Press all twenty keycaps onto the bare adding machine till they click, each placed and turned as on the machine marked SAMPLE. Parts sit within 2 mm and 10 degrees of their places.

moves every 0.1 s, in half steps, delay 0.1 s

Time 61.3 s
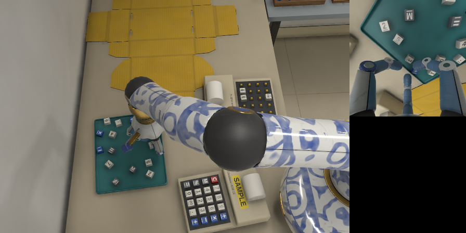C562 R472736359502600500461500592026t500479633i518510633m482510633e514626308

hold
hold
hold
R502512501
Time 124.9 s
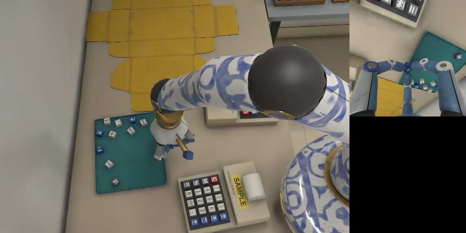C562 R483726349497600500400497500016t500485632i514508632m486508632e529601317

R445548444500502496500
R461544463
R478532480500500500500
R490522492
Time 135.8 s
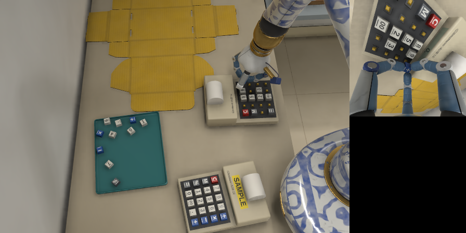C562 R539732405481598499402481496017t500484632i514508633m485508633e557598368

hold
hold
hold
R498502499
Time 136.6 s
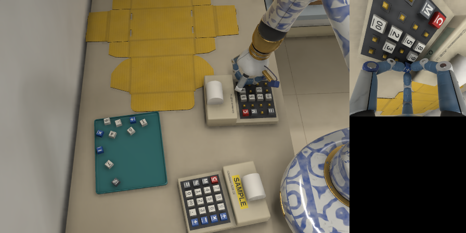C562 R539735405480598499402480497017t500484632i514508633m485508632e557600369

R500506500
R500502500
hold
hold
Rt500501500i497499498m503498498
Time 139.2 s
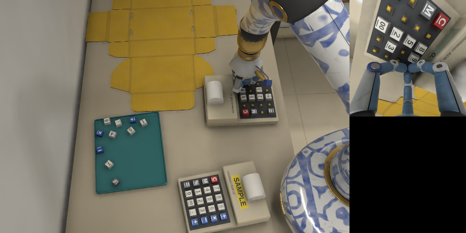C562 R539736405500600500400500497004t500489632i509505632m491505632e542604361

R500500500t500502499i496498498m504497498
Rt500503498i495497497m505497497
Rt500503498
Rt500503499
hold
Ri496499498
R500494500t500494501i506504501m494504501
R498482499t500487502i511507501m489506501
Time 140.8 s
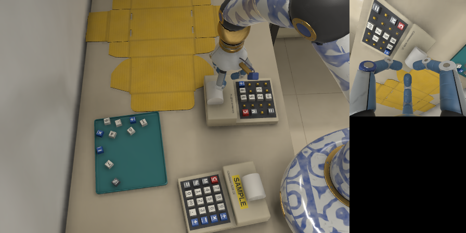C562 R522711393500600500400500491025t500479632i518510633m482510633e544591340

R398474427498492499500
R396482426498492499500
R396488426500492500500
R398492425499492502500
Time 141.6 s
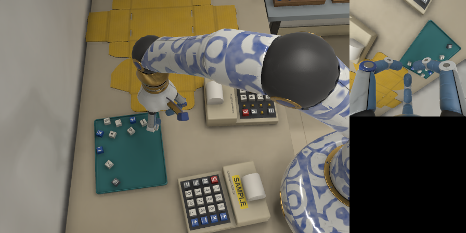C562 R477705361501600500402501479026t500479632i518510633m482510633e532597319

R398512427499492502500
R396514426499492502500
R399518430499492502500
R406522433499492502500
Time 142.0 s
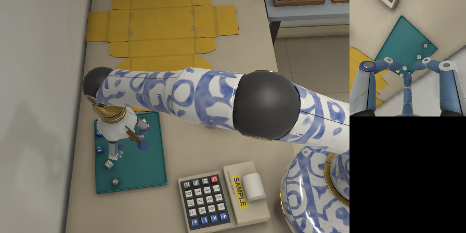C562 R454708344501600500404501473026t500479632i518510633m482510633e522609313

R418522442499492502500
R434522454499494502500
R452522468499496504500
R472518484499496504500
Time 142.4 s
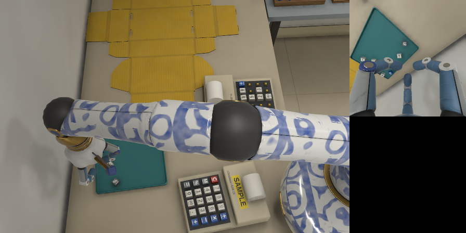C562 R438713332502600501405502469026t500479632i518510633m482510633e514626312

R487512495
hold
R498500499
hold
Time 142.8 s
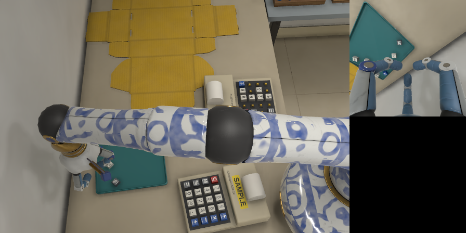C562 R435715331500600500405501467026t500479632i518510633m482510633e512631313

hold
B500497500
B501487500
B503473500
R500500506 B504461500
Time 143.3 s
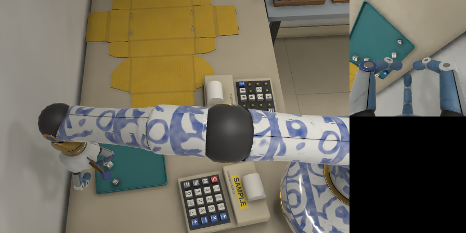C562 R435715332500600500406500467026t500479632i518510633m482510633e512631315

B504456499
B503459499
B502467500
B502481500
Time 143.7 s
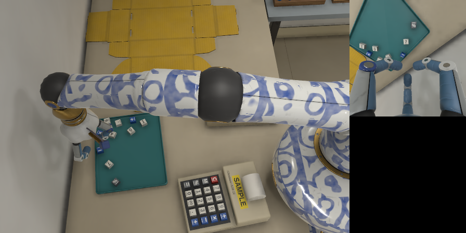C562 R433715351500600500405500468026t500479632i518510633m482510633e509631333

hold
hold
hold
hold
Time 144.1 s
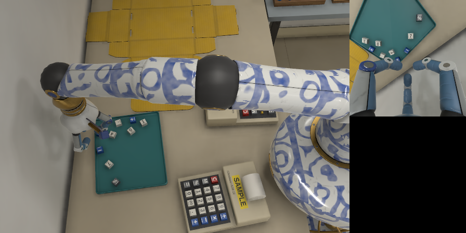C562 R432715355500600500405500467026t500479632i518510633m482510633e509631337

hold
hold
hold
hold
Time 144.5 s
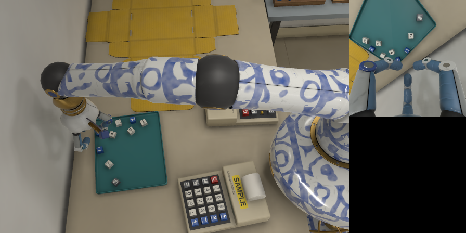C562 R432715356500600500405500467026t500479632i518510633m482510633e509631337

R500516500
R501536503
R500560504
R499574502
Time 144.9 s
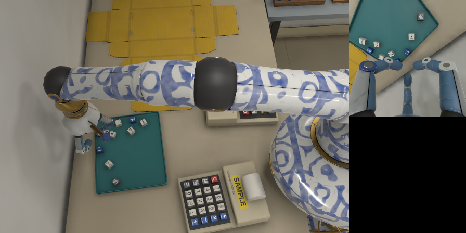C562 R432720356500600500405500467026t500479632i518510633m482510633e508633337

R500574500502500501500
R500564500
R500546500
R500528500
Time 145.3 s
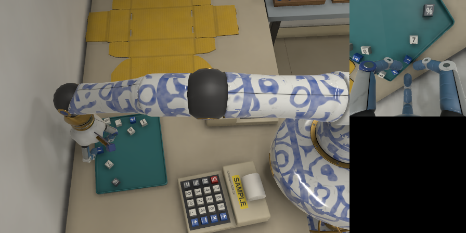C562 R432735356501600501405501467026t500479632i518510633m482510633e506642338

R500512500
hold
hold
R501512498
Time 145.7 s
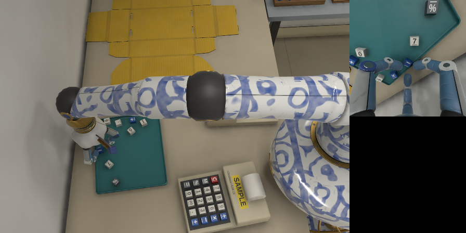C562 R432738356500600501405501467026t500479632i518510633m482510633e506644338

R501524498
R500524500500502500500
R502516501
R502508501
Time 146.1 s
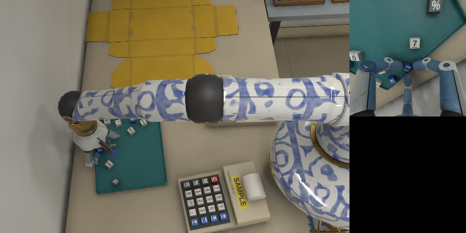C562 R432742356500600501405501468026t500479632i518510633m482510633e505647339

hold
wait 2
Rt500505500i495498500m504498500
hold
Rt500505500i495497500m504498500
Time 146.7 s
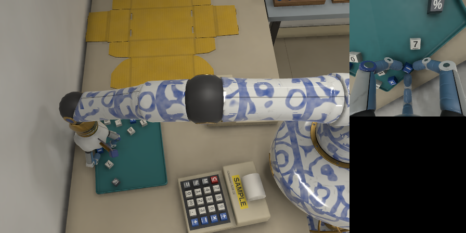C562 R432743356500600501405501468024t500480632i517510633m483510633e505647339

Rt500504500i495497500m504497500
Rt500504501i500500499m500500499
R500500500t500500499i497499498m503499498
Rt500502497i494497495m506497496
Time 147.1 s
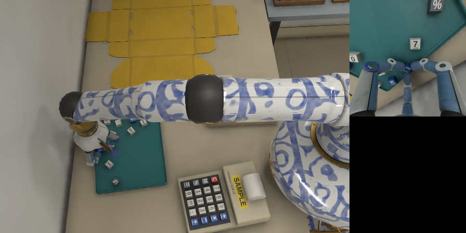C562 R432742356500600501405501468016t500485633i514508634m485508634e505647339

Ri493496495m507496496
hold
Ri493497496
R500492500
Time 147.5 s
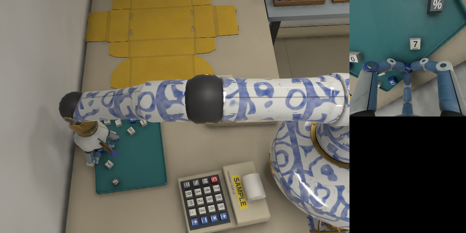C562 R432743356500600501405501468017t500484632i514508633m485508633e505647339

R500480500m507498496
R507464503500504500500
R520446508500512500500
R543434517500522500500
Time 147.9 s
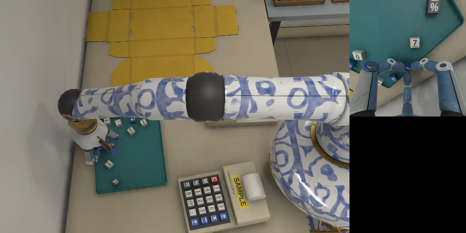C562 R433739356500600501405500469017t500484632i514508633m485508633e506643338

R568430529500534500500e533396477
R590436540500542500500e541394478
R599446544501544498500
R603454545499544497500
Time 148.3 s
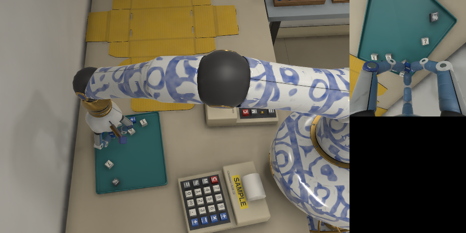C562 R446725362499600501400499492017t500484632i514508633m485508633e513622334

R604460546499544497500
R608466547501544496500
R610470548501544496500
R608476547499544497500e543450504
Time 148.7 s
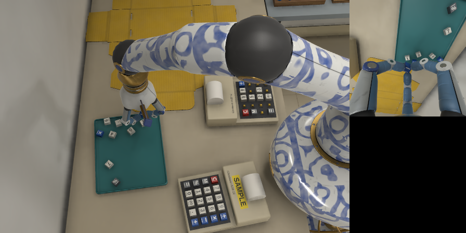C562 R469716372499600501403499525017t500484632i514507633m485508633e524604334

R609480550499546497500
R609484550501544498500
R609486550501544498500
R609490550499544497500
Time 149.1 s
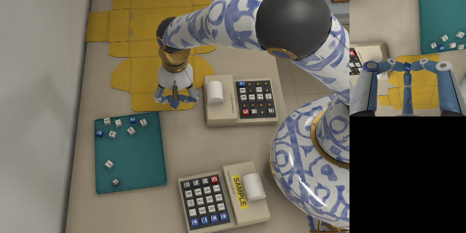C562 R493711382499600501416499555017t500484632i514507633m485508633e534593337

R609496550499544497500
R609502550501544496500
R611506551501544496500e518488526
R607512549501544498500e510496534
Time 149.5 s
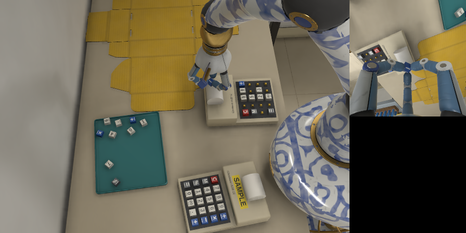C562 R517710393499600500439499579017t500484632i514507633m485508633e542587343

R608522547501544498500e505502547
R602536547501544498500e495510561
R593550543501544498500t500502499i492498496e486522572
R573560533501542498500
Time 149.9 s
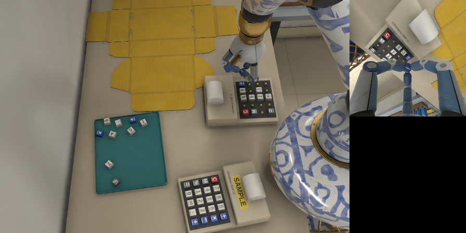C562 R540715403500600500468500595017t500484632i514507633m485508633e543587354

R548560519501534498500
R524548510501524498500
R509534504502516501500
R502518501502508501500
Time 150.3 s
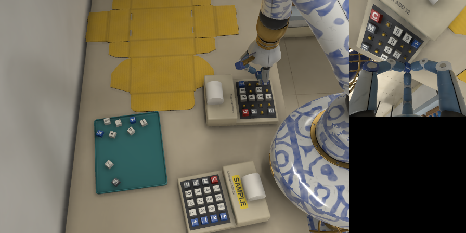C562 R551727408501600500493500600016t500484632i514508633m485508633e539594368

hold
hold
hold
hold
R501510496
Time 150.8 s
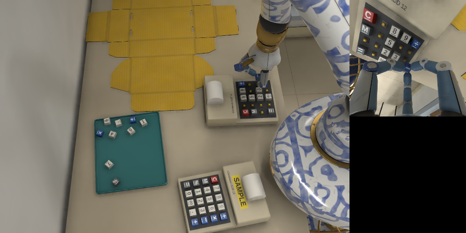C562 R551730408501600501497499600017t500484632i514508633m485508633e539595370

R504520491498502499500
R503518493
R501512498
R500512500
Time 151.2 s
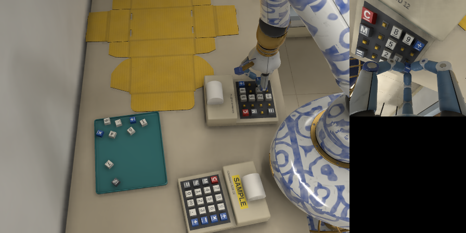C562 R552733406501600500498500600017t500484632i514508633m485508633e538596373

R500512500
R500508500
R500504500
R500502500
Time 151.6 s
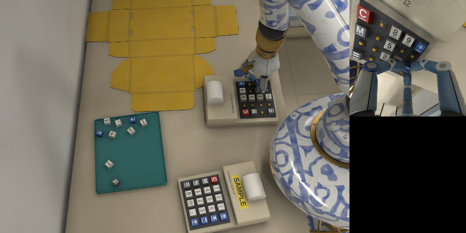C562 R552735406501600500498500600017t500484632i514508633m485508633e538598375

hold
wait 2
R499500497
hold
hold
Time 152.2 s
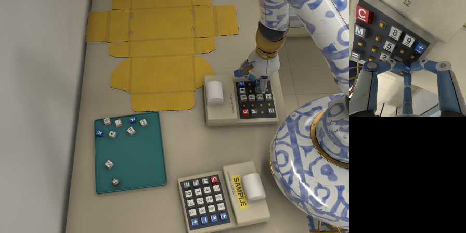C562 R552736406501600500498500600017t500484632i514508633m485508633e538598375

hold
Rt500501500i496499498m504499498
Rt500501500i499500500m501500500
Rt500499500i501501500m499501500
Rt500498500i502501500m498501500
Rt500497500i502501500m498501500
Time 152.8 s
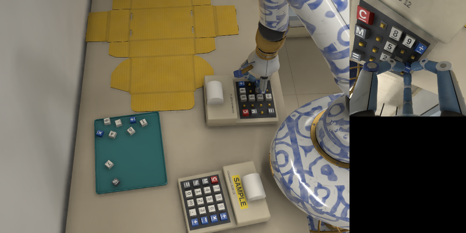C562 R552736406501600500498500600018t500484632i515508633m485508633e538598375

Ri502501500
Rt500498500
Rt500498500
R500496500
R500490500
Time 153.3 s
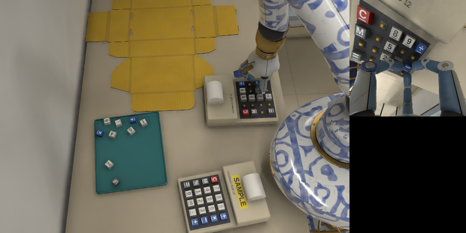C562 R552736406501600500498500600022t500481632i517509633m483509633e538598375

R500490500t500500501
hold
Ri500500499
hold
hold
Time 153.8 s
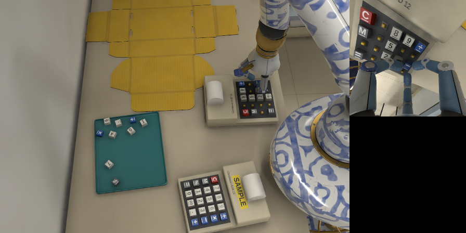C562 R552734406501600500498500600023t500480633i517509633m483509633e538597374

Rt500505500i495498500m505497499
R501498498i496498500
Rt500505500i496498500m505498500
R501502498t500504500i496497500m505498500
R501506498t500504500i496497500m504498500
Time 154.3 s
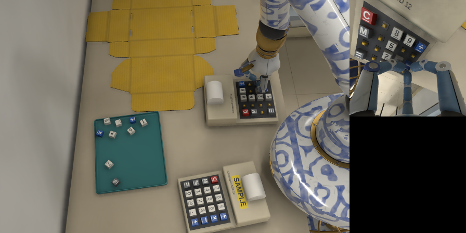C562 R552734406501600500498500600013t500486633i513507633m488507633e538597374

R500508500t500504500i496498500
R500510500t500502499i497499498m503498498
Ri499500500m501500500
R500498500t500502499i497498498m503498498
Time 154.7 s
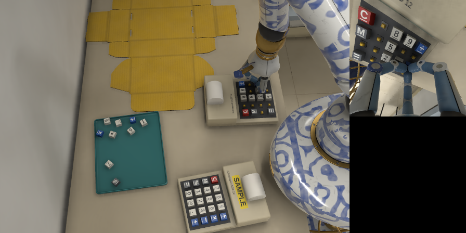C562 R552736406501600500498500600004t500490632i508505632m492505632e538598375

Rt500503498i495497497m504497497
hold
Rt500502499i496498498m504498498
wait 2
R500488500t500496501i504503501m496503501
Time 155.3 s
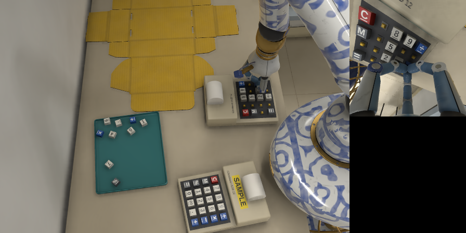C562 R552735406501600500498500600000t500491631i507504631m493503631e538598375

R497472501t500490502i509506501m491506501
R486452497500496500500t500488502i511506501m489507501
R471438493500492500500t500492500
R439438485500486500500
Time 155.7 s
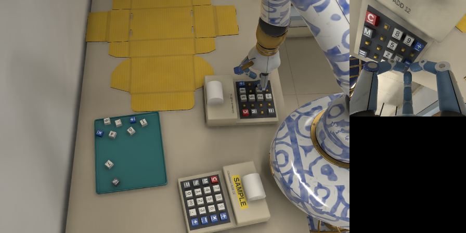C562 R550729406501600500496500600017t500483633i514508632m486508632e539594369

R407442478498482499500
R385456476498480499500i500501500e477500418
R374474471500478500500
R370490470500478500500
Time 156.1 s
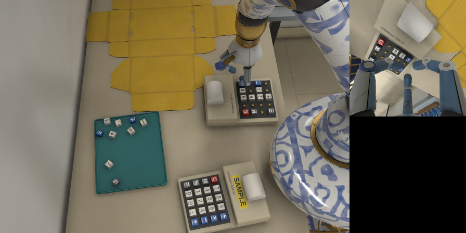C562 R533717402501600500484500599026t500479632i518510633m482510632e538590352

R370498470500478500500
R370506470499478502500
R370512470499478502500e455546473
R370516470499478502500e451554476
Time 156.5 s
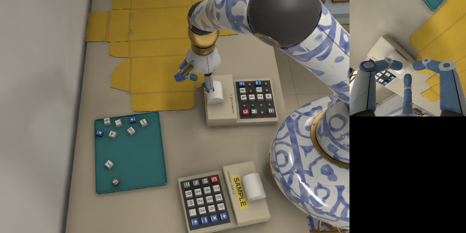C562 R505716395502600500468500595026t500479632i518510633m482511633e530597342

R370522470500478504500
R370526470500480504500
R372530471499480502500
R374534471499478502500
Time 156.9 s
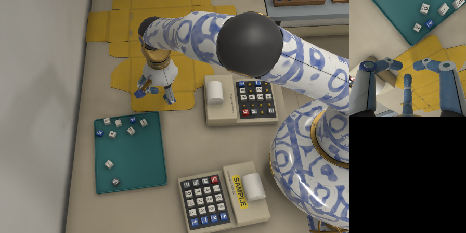C562 R477721389502600501454500589026t500479632i518511633m482511633e519610338

R374538471499478504500
R382540472500478504500
R395542478500478504500
R417542482499480504500
